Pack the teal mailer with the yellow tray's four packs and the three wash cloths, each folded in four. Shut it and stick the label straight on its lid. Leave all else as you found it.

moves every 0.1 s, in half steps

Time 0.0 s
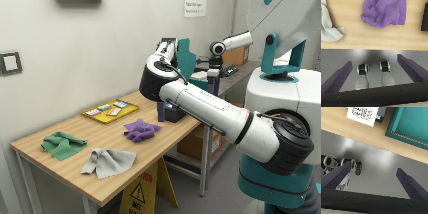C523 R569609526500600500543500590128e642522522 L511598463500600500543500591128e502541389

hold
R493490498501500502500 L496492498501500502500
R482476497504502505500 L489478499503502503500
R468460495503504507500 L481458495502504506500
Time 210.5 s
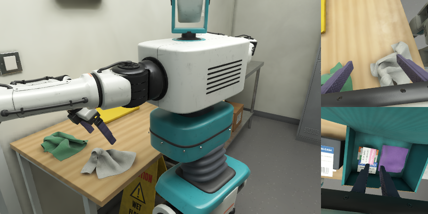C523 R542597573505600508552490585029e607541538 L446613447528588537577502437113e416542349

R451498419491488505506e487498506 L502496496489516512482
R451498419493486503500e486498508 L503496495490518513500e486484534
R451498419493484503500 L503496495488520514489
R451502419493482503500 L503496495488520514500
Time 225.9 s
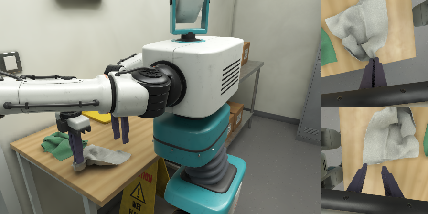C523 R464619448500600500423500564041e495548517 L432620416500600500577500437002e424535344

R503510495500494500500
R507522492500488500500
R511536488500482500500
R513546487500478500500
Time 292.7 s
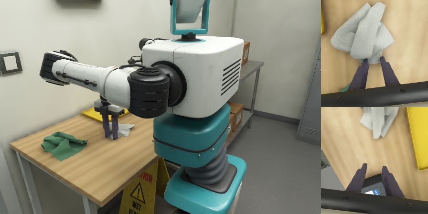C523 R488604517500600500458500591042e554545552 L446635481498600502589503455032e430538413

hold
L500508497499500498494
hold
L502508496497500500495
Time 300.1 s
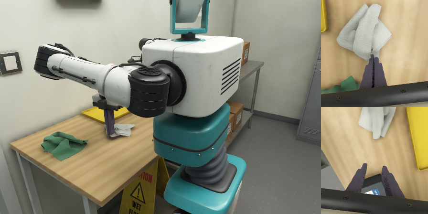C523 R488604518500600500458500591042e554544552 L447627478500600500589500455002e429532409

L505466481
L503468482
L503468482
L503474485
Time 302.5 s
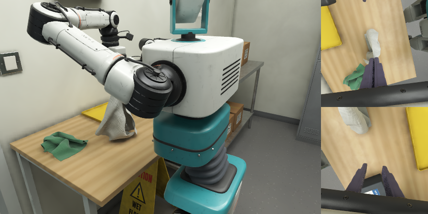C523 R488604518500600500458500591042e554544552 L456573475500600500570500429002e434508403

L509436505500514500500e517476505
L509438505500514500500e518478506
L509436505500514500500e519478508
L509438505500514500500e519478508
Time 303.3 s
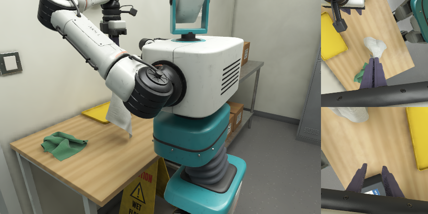C523 R488604518500600500458500591042e554544552 L459553477500600500558500419002e440500405

L500500500
hold
hold
hold
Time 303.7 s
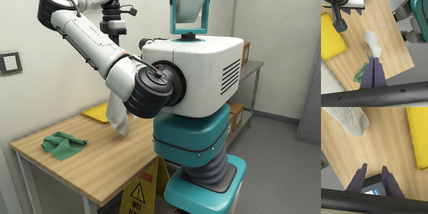C523 R488604518500600500458500591042e554544552 L459553477500600500558500419002e440500405

hold
hold
hold
hold
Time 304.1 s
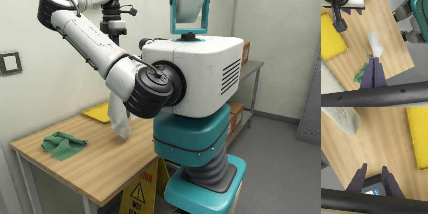C523 R488604518500600500458500591042e554544552 L459553477500600500558500419002e440500405

hold
hold
hold
hold
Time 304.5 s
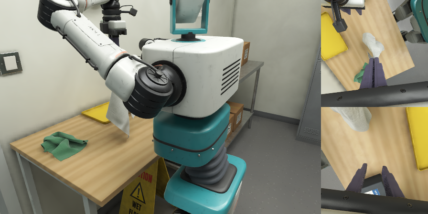C523 R488604518500600500458500591042e554544552 L459553477500600500558500419002e440500405

hold
hold
hold
hold
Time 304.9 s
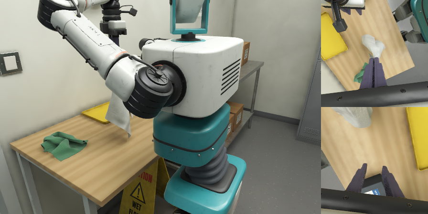C523 R488604518500600500458500591042e554544552 L459553477500600500558500419002e440500405

hold
hold
hold
hold
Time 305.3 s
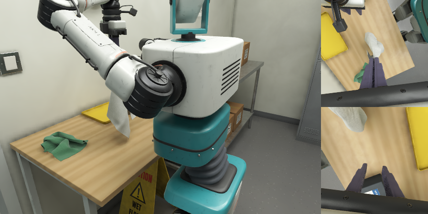C523 R488604518500600500458500591042e554544552 L459553477500600500558500419002e440500405

hold
hold
hold
hold
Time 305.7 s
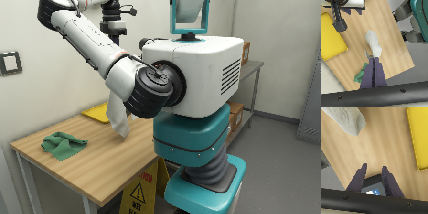C523 R488604518500600500458500591042e554544552 L459553477500600500558500419002e440500405

hold
hold
hold
hold
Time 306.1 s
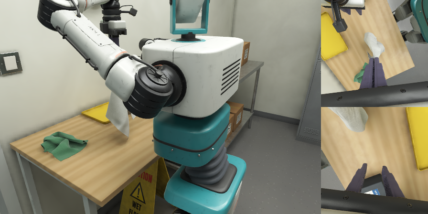C523 R488604518500600500458500591042e554544552 L459553477500600500558500419002e440500405

hold
hold
hold
hold
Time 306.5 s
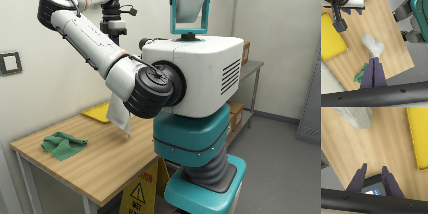C523 R488604518500600500458500591042e554544552 L459553477500600500558500419002e440500405

hold
hold
hold
hold
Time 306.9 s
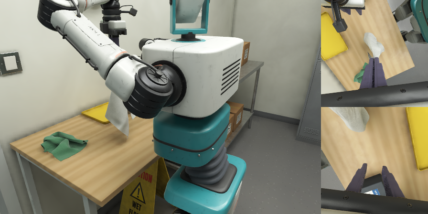C523 R488604518500600500458500591042e554544552 L459553477500600500558500419002e440500405

hold
hold
hold
hold
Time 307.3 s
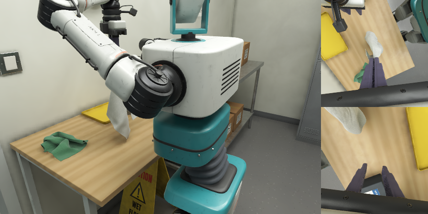C523 R488604518500600500458500591042e554544552 L459553477500600500558500419002e440500405

hold
hold
hold
hold
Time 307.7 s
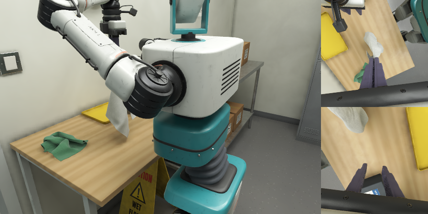C523 R488604518500600500458500591042e554544552 L459553477500600500558500419002e440500405

hold
L499508493500502500500
R500500497 L497520484500504500500
R498500491 L494530477500504500500
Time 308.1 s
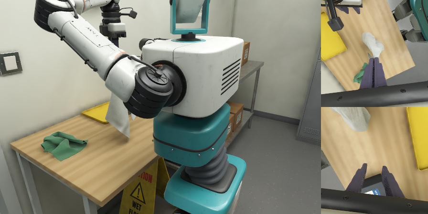C523 R488604517500600500458500591042e554544552 L459555475500600500557500418002e439501404

R496500488500498500500 L492538471500504500500
R495500484500496500500 L491540466500504500500
R494500477500496500500 L491540463e478512466
R492500471500496500500 L491540463499502498500e480510465
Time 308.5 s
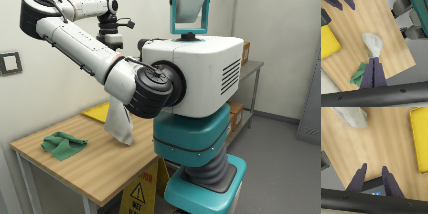C523 R486604514500600500456500590042e551545551 L457563468500600500555500417002e433504397

R491500469499494498500 L493538462499504498500
R495500481 L491538463
L490538462
R500500500 L491536463500502500500
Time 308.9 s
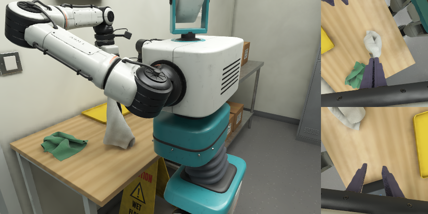C523 R485604509500600500453500588042e548545551 L454573459500600500554500416002e429508389

R500500500 L491536463
L490538462500502500500
L490538462
L490536462498502501500e491514466
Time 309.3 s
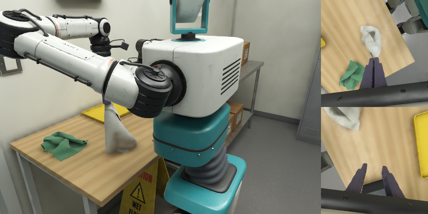C523 R485604509500600500453500588042e548545551 L452580451500600500553500415002e425513381

R499500498 L491536463e492512465
R497500490501498502500 L491536463500502500500e491516463
R495500481 L491538463
R493500469500496500500 L490538462500502500500
